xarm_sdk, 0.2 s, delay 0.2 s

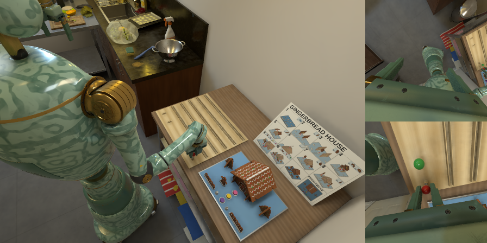R 217 -466 63, 1 0 -100, 71 -71 0, 22. L 347 223 520, 0 0 -100, 0 -100 0, 110. Base. Camera -287 -529 942, 62 16 -77, 29 -96 3
right.set_servo_cartesian([217.2, -466.3, 62.8, 179.7, -0.4, 45.1])
right.set_gripper_position(170)
left.set_servo_cartesian([346.5, 223.2, 519.9, 179.9, 0.0, 0.1])
left.set_gripper_position(850)
base.move(0.0, 0.0, 0.0)

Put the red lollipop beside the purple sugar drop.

right.set_servo_cartesian([217.7, -466.4, 69.3, 179.7, -0.4, 45.1])
right.set_gripper_position(147)
left.set_servo_cartesian([346.7, 223.3, 519.8, 179.9, 0.0, 0.1])
